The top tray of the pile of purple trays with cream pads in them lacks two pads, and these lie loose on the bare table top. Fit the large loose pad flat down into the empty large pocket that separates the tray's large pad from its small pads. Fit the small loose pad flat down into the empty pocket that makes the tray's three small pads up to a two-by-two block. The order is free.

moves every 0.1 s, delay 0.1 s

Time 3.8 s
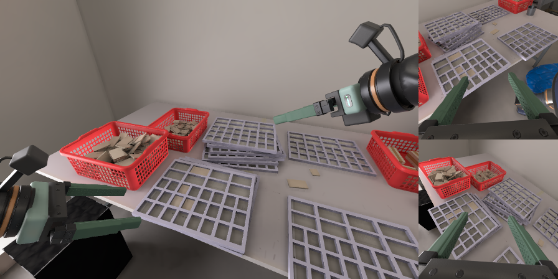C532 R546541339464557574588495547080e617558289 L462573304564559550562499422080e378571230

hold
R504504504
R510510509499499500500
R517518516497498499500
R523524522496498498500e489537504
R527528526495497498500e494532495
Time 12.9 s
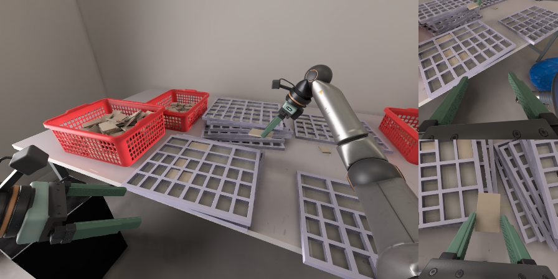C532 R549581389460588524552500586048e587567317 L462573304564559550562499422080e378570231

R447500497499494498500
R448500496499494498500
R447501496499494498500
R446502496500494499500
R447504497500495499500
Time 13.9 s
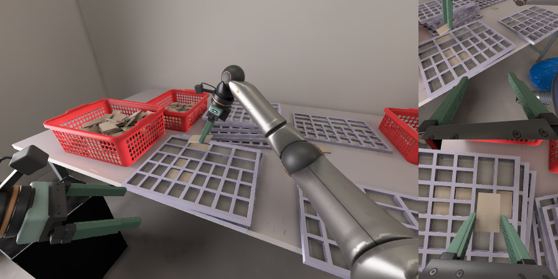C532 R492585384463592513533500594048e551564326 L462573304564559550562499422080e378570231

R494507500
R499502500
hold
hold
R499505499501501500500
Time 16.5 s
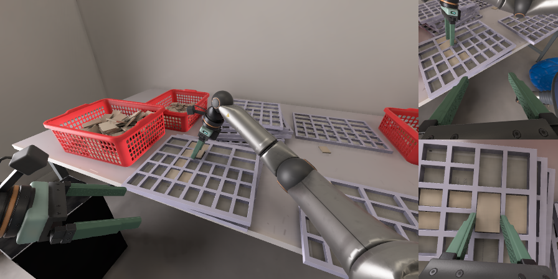C532 R487601384462591515534499594048e552573324 L462573304564559550562499422080e378570230

hold
hold
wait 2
R504491501500501500496
R510482502500503501500
R522478504500506502500
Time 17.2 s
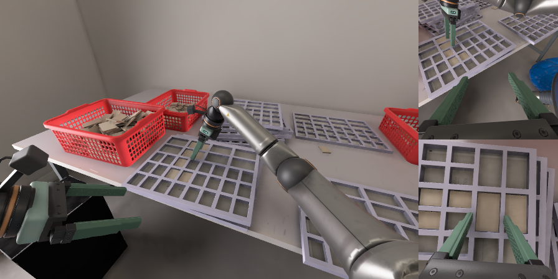C532 R488599384462591515535499594057e553573324 L462573304564559550562499422080e378570230

R535480507501509502500
R544484508501512502500e527503497
R550487509501515503500
R552490510502516503500
R553492511502516503500 L500500500
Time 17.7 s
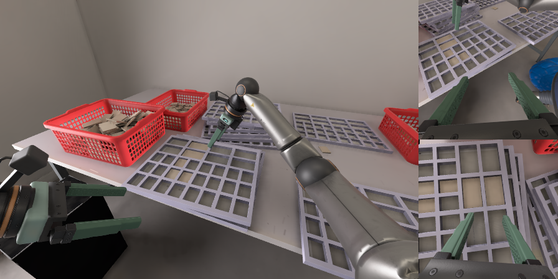C532 R507589387462589524552499585057e566573323 L462573304564559550562499422080e378571230

R551495510502515503500
R553497510502515502500
R555497510502516502500
R554497510502516503500
R554499510503516502500e525502485
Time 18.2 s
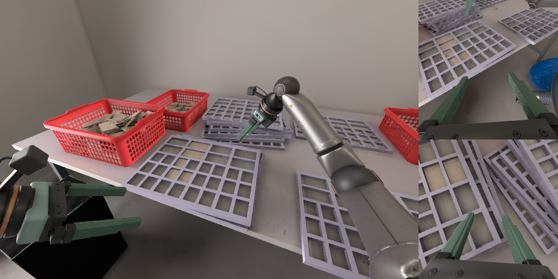C532 R540586393467586540577499564057e588573315 L462573304564559550562499422080e378571230

R554500511503516502500
R554500511503516502500
R555500510503516501500
R555501510503516501500
R554502511504516501500
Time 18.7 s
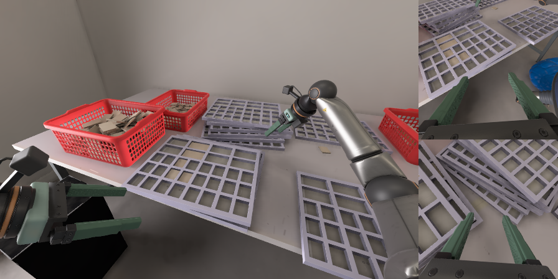C532 R567586399477582552591500541057e598573308 L462573304564559550562499422080e378571230

R555503511504516501500
R554504510504516501500
R554505510504516500500e508499493
R554507510503516500500
R555510510503516500500
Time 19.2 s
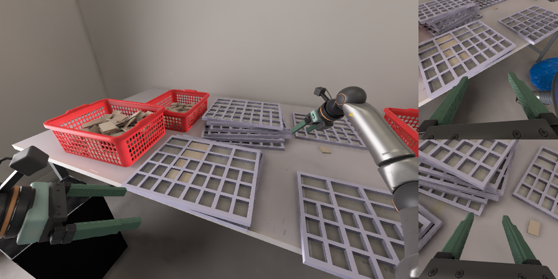C532 R597588404493578563599500512057e605571302 L462573304564559550562499422080e378571230

R553511510504516500500
R551516510504516499500
R549520509504515499500
R540525507503512499500
R528527505501508499500
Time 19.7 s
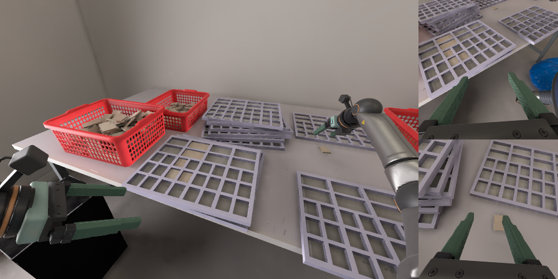C532 R628596410514573567598500480057e604571303 L462573304564559550562499422080e378570230

R516524504501504499500
R506518502
R502510500500501500500
hold
hold
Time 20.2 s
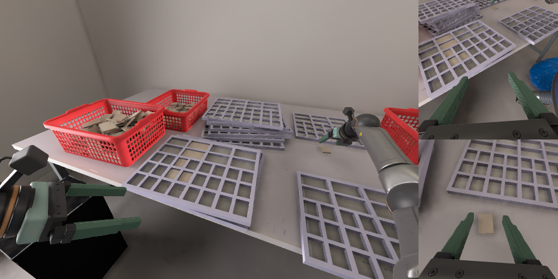C532 R635606411518572567597500474057e603573304 L462573304564559550562499422080e378571230

R498505498500497500497
R497510495499493500500
R497512495499492500500
R498514496499492500500
R499514498
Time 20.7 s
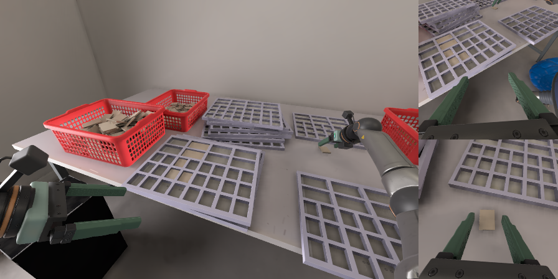C532 R633610410512573568599500483054e604575302 L462573304564559550562499422080e378571230

R499511499500498501500
R499506500
R500502500500500500500
hold
hold
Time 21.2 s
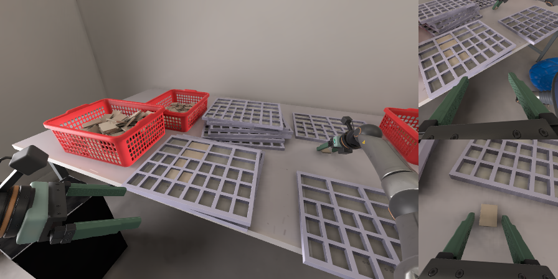C532 R633614409509573568599500487054e604575302 L462573304564559550562499422080e378571230

R500500500500500500477
hold
hold
hold
hold
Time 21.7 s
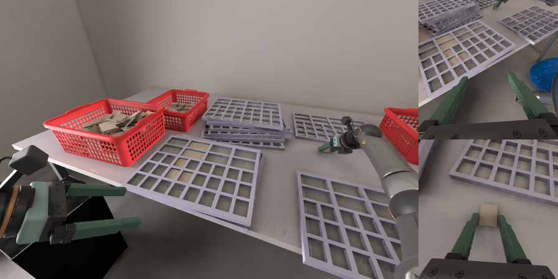C532 R633614409509573568599500486035e604575302 L462573304564559550562499422080e378571230

R500500500500500500493
hold
hold
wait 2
R499489500
R496478499499500500500
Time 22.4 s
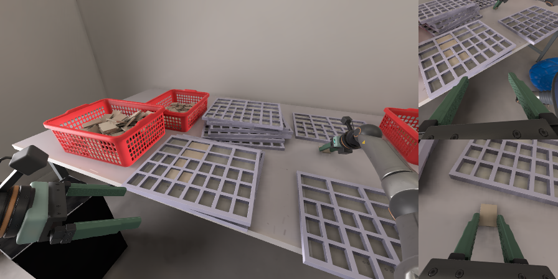C532 R633613409509573568599500487034e604575301 L462573304564559550562499422080e378570230

R489469496498501500500e504494498
R480465494498501500500
R470466491498502500500
R462470488497502501500
R456476487497501501500
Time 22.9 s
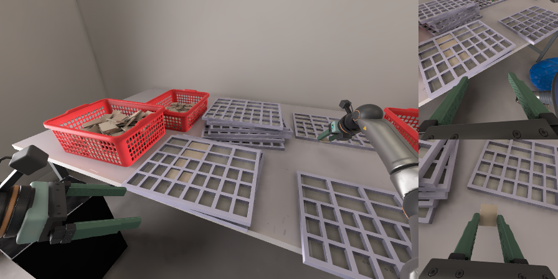C532 R620595405511576565599499484034e608571299 L462573304564559550562499422080e378570230

R453481486497501501500
R451485486496502501500
R450487486496502501500
R450491486497501501500
R448493485497501501500
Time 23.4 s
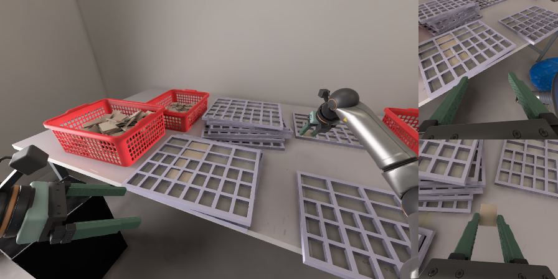C532 R596587398512579560598500481034e607571300 L462573304564559550562499422080e378570230

R449494485497502501500e480509517
R449495485496502501500
R449497485496501501500e478503518
R449497486497501500500e483493516
R449498485497502501500e484487516
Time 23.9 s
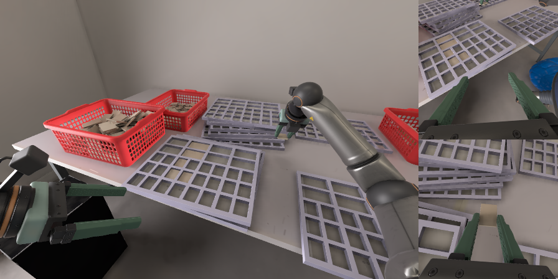C532 R567585390513583555598500478034e597575308 L462573304564559550562499422080e378570230

R449499485497502501500e482487516
R449500485497502501500e480486516
R449499485497502501500e478484516
R449499485497501501500e475483516
R449500485497501501500e473482515
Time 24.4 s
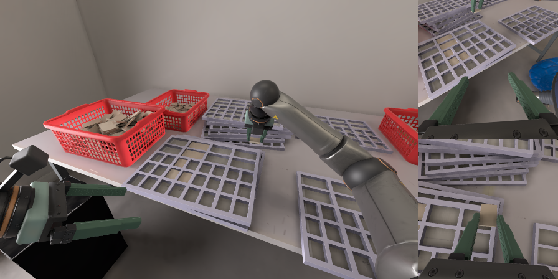C532 R536584380514586550597500474034e583565319 L462573304564559550562499422080e378571230

R448501485497502501500e470481514
R448501485497502501500e466480513
R449502485497502501500e465478511
R448503485497501502500e465476508 Le500499500
R448504484497501502500e464475505
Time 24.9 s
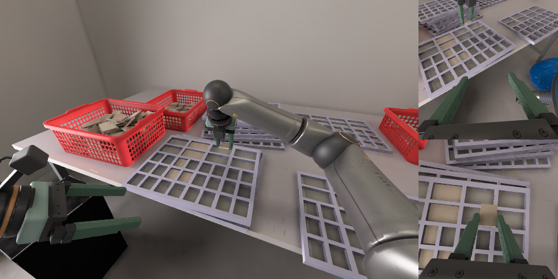C532 R511585373514588545596499471034e569556325 L462573304564559550562499422080e378570230

R450505485497502501500e462477502
R456507487498501501500e465483500
R463509489499500501500
R474511493
R484512496
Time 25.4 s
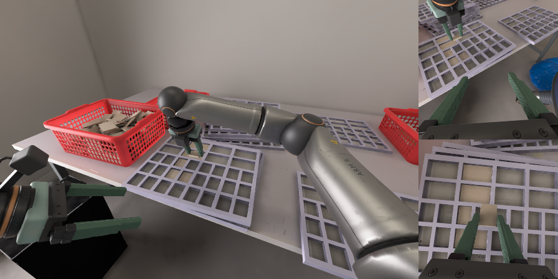C532 R487589366514590541595500469034e549546326 L462573304564559550562499422080e378570230

R493507498
hold
hold
hold
R501504502
R502509503
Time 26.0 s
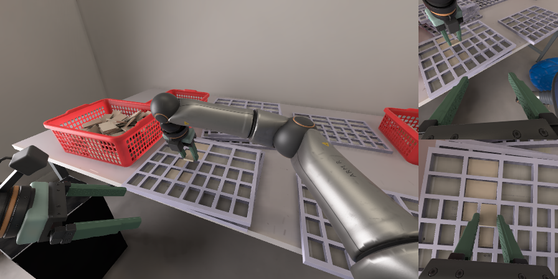C532 R484592365513590541595500469034e545548326 L462573304564559550562499422080e378570230

R502511503500501501500
R501509502
R500508501500500500500
R500506500
hold
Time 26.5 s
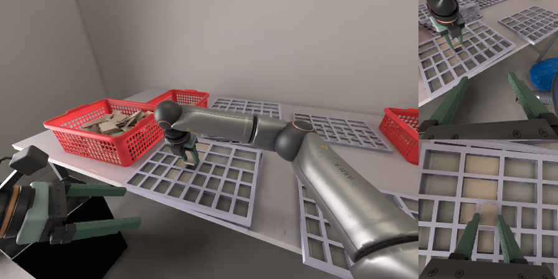C532 R485597366513590541595500468034e546550326 L462573304564559550562499422080e378570230

hold
hold
R500502501
R500504501
R500506500
R500507500
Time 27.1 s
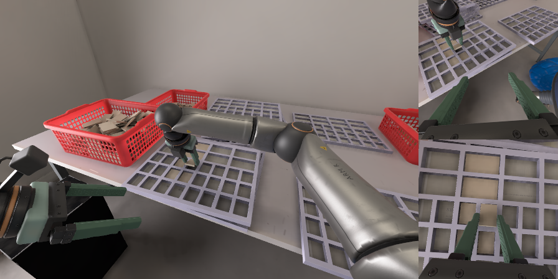C532 R485599366513590541595500468034e546551326 L462573304564559550562499422080e378570230

R500507501
R500505501
R500503500
R500501500
hold
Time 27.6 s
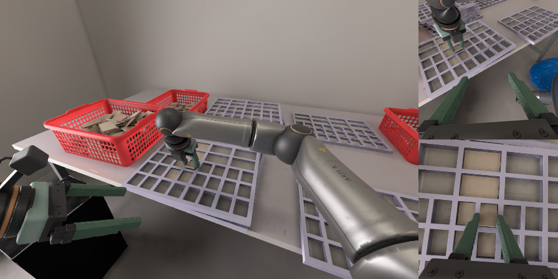C532 R485601366513590541595501468034e546552326 L462573304564559550562499422080e378570230

hold
R500500500500500500513
hold
hold
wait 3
R501491500500499500533
